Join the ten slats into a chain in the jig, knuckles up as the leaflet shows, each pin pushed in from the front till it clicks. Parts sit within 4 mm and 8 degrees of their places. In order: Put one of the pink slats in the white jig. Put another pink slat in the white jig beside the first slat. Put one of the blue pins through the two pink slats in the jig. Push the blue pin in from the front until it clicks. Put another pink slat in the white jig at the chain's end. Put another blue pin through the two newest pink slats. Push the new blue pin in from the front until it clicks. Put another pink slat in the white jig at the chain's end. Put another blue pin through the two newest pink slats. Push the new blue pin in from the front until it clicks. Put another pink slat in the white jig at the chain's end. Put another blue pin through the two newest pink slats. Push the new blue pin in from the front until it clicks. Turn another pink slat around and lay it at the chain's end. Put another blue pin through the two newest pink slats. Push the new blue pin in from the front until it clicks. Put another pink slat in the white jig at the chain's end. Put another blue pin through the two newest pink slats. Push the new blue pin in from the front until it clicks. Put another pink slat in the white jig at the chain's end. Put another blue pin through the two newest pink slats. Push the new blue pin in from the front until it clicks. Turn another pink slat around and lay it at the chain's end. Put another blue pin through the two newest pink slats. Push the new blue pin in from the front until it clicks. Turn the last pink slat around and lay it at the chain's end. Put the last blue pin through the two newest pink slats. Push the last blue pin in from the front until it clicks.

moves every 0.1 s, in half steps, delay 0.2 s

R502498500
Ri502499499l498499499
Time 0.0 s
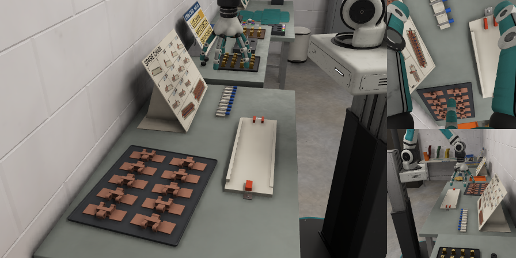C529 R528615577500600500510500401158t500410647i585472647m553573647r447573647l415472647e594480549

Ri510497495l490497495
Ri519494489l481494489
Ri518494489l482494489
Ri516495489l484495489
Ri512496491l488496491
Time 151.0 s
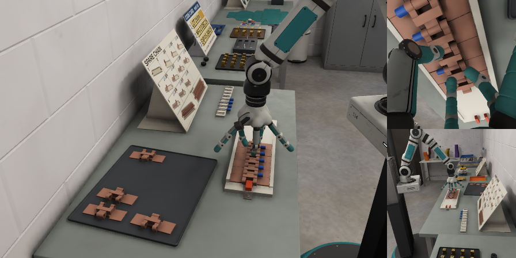C529 R540660499500600499498501600046t500468647i612464629m518525647r482525646l389464631e609521498

R410498417497468503500m501501500
R410498417497468503500
R410498415497466503500
R408500415495466503500
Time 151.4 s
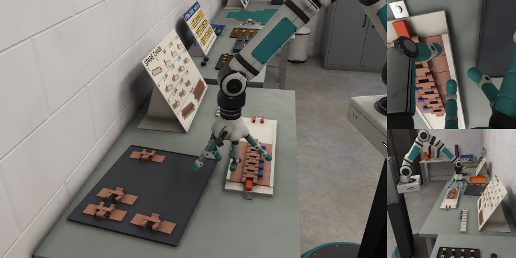C529 R520660481499600498473502596054t500465647i612464629m520528647r479529646l389464631e597528491

R408500417497468503500
R410498417497468503500
R412498418497468503500
R413498422497468503500
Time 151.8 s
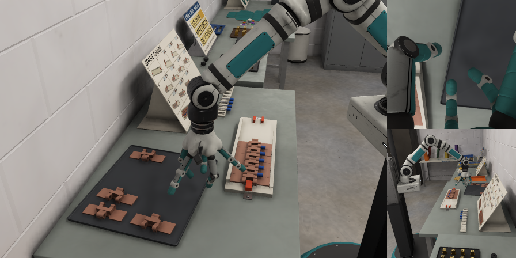C529 R499661462499600497450502587054t500465647i612464629m520528647r479529646l389464631e585540483

R416498425497470503500
R427498432497472503500
R435498440499476504500
R450498454499482504500
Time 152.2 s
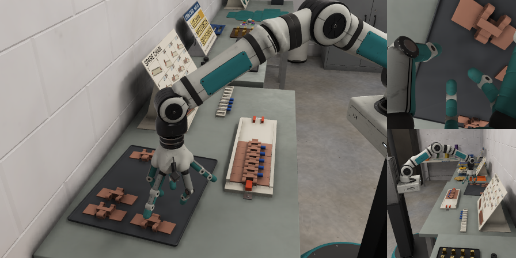C529 R481661445499600495432503573054t500465647i612464629m520528647r479529646l389464631e574557475

R467498469498488501500
R481496485498494501500
R493496496500498502500
hold
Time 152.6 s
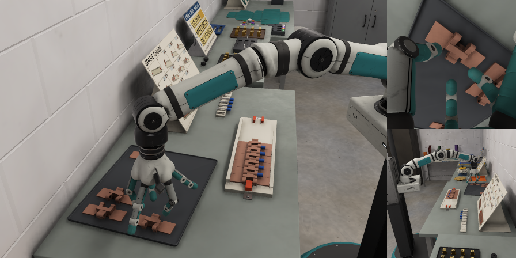C529 R471661436499600494423503564054t500465647i612464629m520528647r479529646l389464631e567574470

R503498503
hold
hold
R501504502
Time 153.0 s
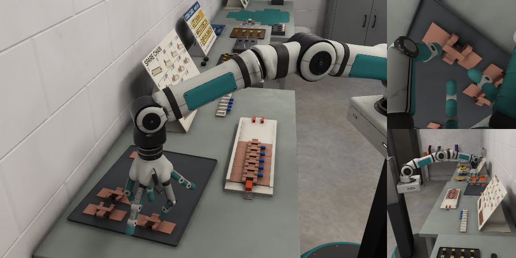C529 R470661435498600494423502564054t500465647i612464629m520528647r479529646l389464631e567576470

R502514500
R502526500
R502532500
R502530500
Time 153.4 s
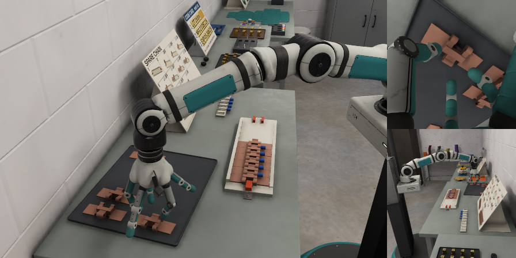C529 R470663435498600494423502564054t500465647i612464629m520528647r479529646l389464631e566577470

R504524501
R502514500
hold
hold
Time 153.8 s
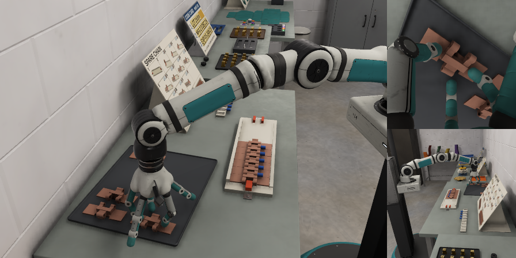C529 R470670435498600494423502564054t500465647i612464629m520528647r479529646l389464631e565581469

R503498503t500501500l498499498
Rt500504500m498497500r502497500
Rt500505500m497496500r503496500
Rt500505500m497496500
Rt500505500m497496500r503496500
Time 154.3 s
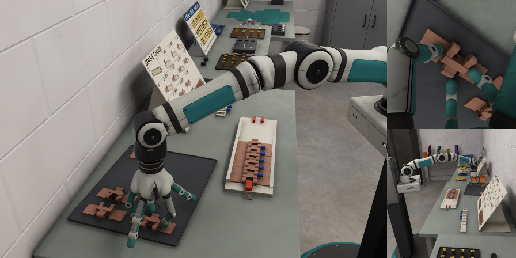C529 R470670435498600494423502564051t500467647i612464629m520527647r480527646l388464631e565581469

Rt500501500m499499500r501499500
Rt500503498i498500502m498498499r501498499l501500500
Rt500503498i496501504l502501502
Rt500504499i494502505m498497499r501498500l503501503
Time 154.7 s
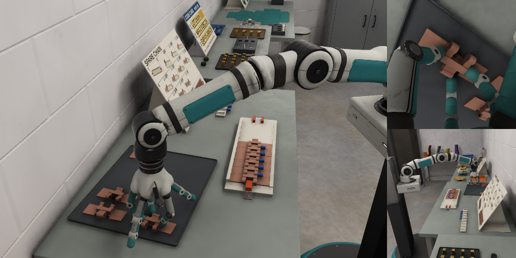C529 R470670435498600494423502564043t500471647i612464630m517524647r483524646l389464631e565581469

Rr501499500l502500501
Rl502500501
Ri496501503m499496499
Ri496501503l504502503
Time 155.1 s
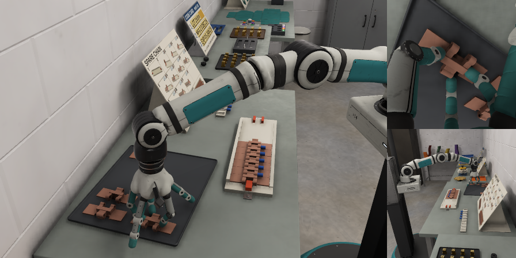C529 R470670435498600494423502564041t500472647i606465635m517524647r484523646l393465634e565581469

hold
R503498503
Rl503501502
hold
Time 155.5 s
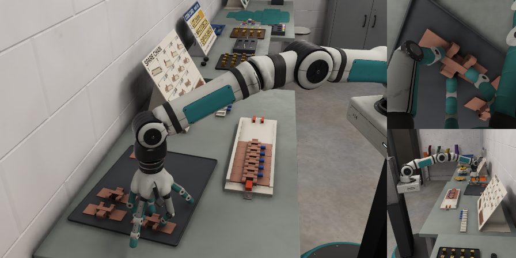C529 R470670435498600494423502564041t500472647i603466637m517524647r484523646l396467637e565581469

R503498503
hold
R503494503
R503482503
R503466503
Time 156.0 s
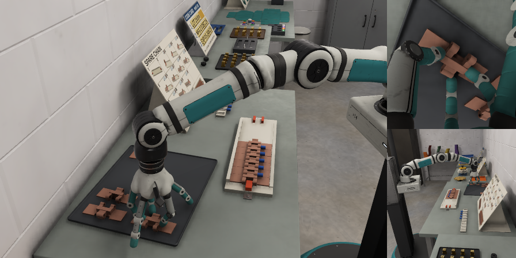C529 R470670435498600494423502564041t500472647i602467637m517524647r484523646l398467638e566581469

R505454505
R511452513
R524462529
R539478549499498498500
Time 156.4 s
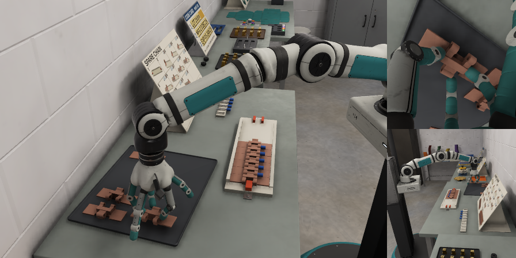C529 R471663435498600494423502564041t500472647i602467637m517524647r484523646l398467638e566577470

R556490570499496496500
R569496586499496496500
R575498594499496496500
R580498597499494496500
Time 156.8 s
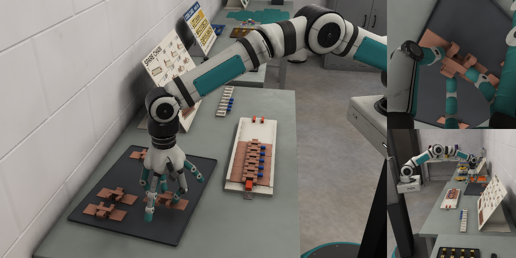C529 R480660447500600494422504562041t500472647i602467637m517524647r484523646l399467638e571562475

R580498599500494494500
R579498601500496494500
R579500601500496494500
R582498599500496494500
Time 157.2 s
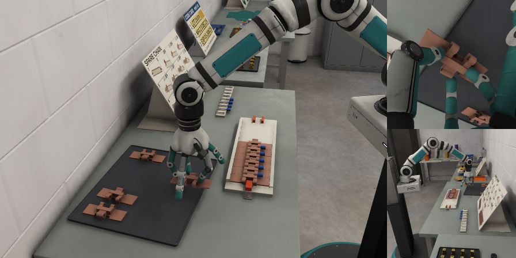C529 R497660467503600493420507559041t500472647i602467638m517524647r484523646l399467638e580545484

R580498599499496496500
R580498599499494496500
R580500599500494494500
R580500599500496494500
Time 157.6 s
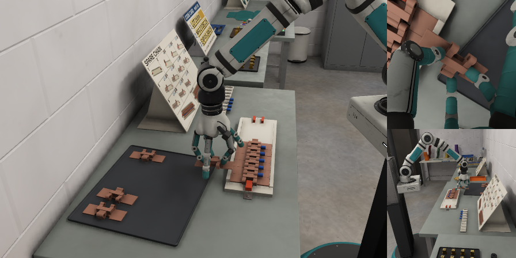C529 R514660488506599492418510556041t500472647i602467638m517524647r484523646l399467638e589535494

R580498599500496494500m497497499
R580498599499496496500
R577500596499494496500
R573500593500496494500
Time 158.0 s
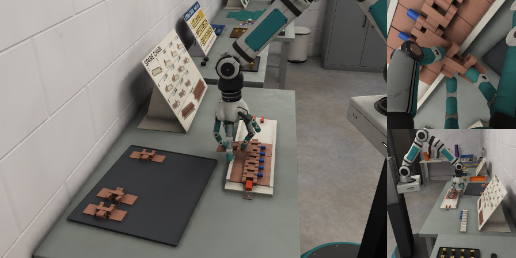C529 R531660509510599491416514553041t500472647i602467638m517524647r484523646l399467638e597528503

R563498578499496496500
R549498560501496496500m499496499
R533498541
R522500526
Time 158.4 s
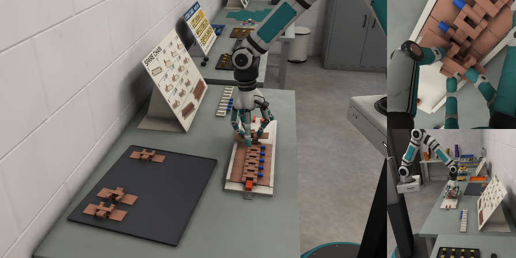C529 R546660527513599490415516550041t500472647i602467638m516525647r484523646l399467638e604525510

R514500516500500498500
R508498508
R505498505
hold
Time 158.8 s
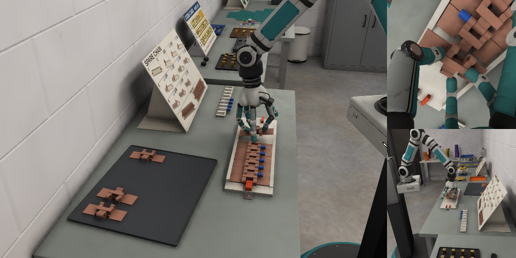C529 R550660532515598490415518550041t500472647i602467638m517524647r484523646l399467638e606524513

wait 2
Rm499495498
hold
R500498498
hold
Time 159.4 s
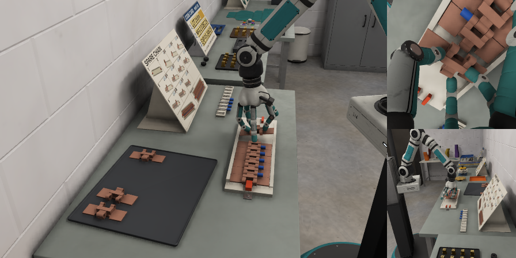C529 R550660533515598490415518550041t500472647i602467638m517524647r484523646l399467638e606524513

hold
hold
R502504499500500498500
R501510496501500496500
R500512498
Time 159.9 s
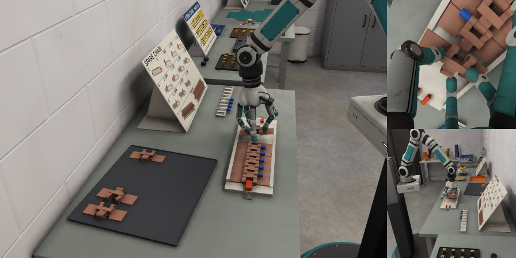C529 R550660532515598490415518550041t500472647i602467638m517524647r484523646l399467638e606524513

R500510500
R500506500
R498504501
R498502501
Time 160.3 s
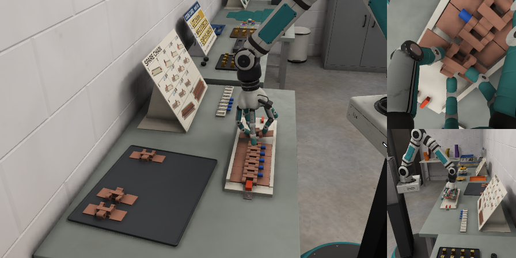C529 R550663532517598491415519550041t500472647i602467638m517524647r484523646l399467638e604526513

R502504500
hold
R504500499
R504504499501500504500
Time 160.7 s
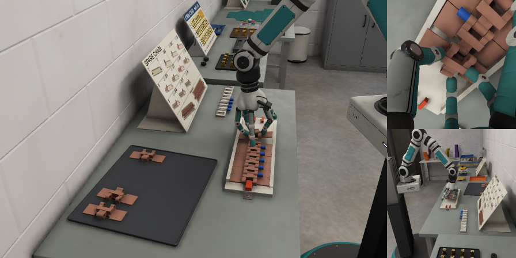C529 R549664532517598491415519550041t500472647i602467638m517524647r484523646l399467638e603526513

R504508499502500509500
R506508500503500513500
R506506500504500517500
R506504500504500517500
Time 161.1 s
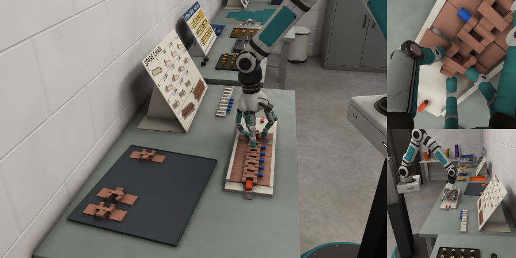C529 R550665532514599492415516550041t500472647i602467638m517524647r484523646l399467638e603526513

R504504501502500515500
R504506501501500511500
R504506499502500507500
R503504497
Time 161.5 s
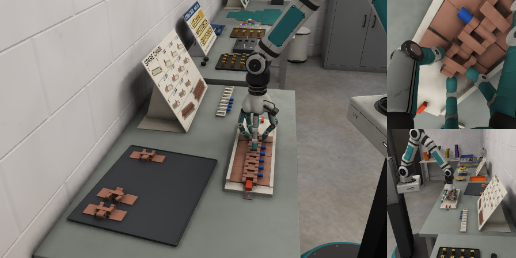C529 R550667532501600494414504550041t500472647i602467638m517524647r484523646l399467638e607524512

R501500496t500502499m499497499
Rt500501500m500499500
Rt500499500m500501500r500501500
Rr499501500
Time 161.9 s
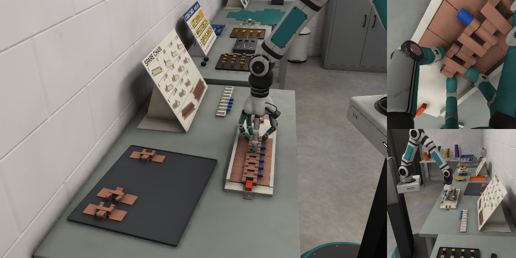C529 R550668531499600495414502550041t500472647i602467638m517524647r484523646l399467638e607524512

Rt500499500m501501500
Rt500499500r499501500
Rt500497500m502502500r498503500
Rt500497500i501500500r498502500l499500500
Ri505498496l494498496
Ri507498494r499501501l492497494
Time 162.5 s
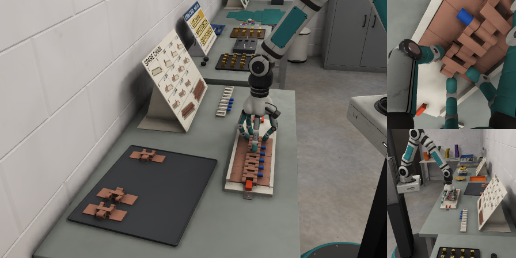C529 R550668531499600495414502550047t500469647i602467638m519526647r482525646l398467638e607524512

Ri504499497l492497494
Ri505499496l495498495
Ri503499497l497499497
Ri504499496l497499497
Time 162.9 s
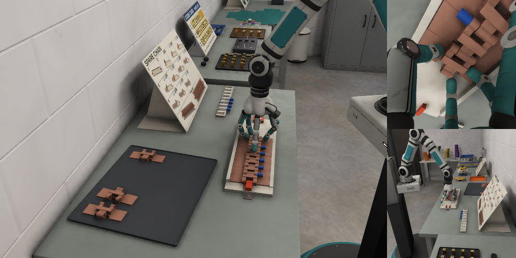C529 R550668531499600495414502550050t500467647i607465635m519527647r481526647l390464632e607524512

Ri504499496l498499498
R502496500l496499496
R502484500i502499498
R501472502
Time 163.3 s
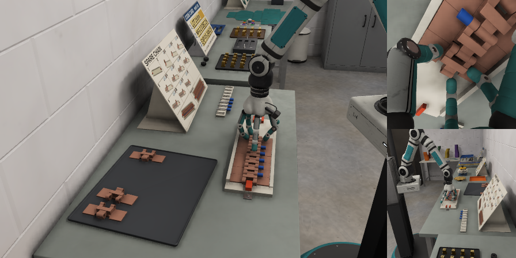C529 R550668531499600495414502550050t500467647i611464630m519527647r481526647l390464632e607524512

R502466507500504500500l498499498
R500468515500508500500t500503500m498498500r502498500l497499497
R497480534498520500500t500506500m496495500r504495500
R494492556498532500500t500509500m495492500r505493500
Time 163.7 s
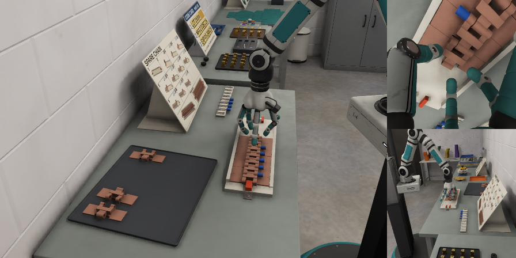C529 R550662532499600495415502552050t500467647i612463629m519527647r481526647l390464632e611522511

R492500580500544502500t500511500m494491500r506491500
R489502598500554502500t500506499m495493499r504495499
R488504611498562501500t500506499m496495499r504495499
R487506616498566501500t500503499m498498499r501498499
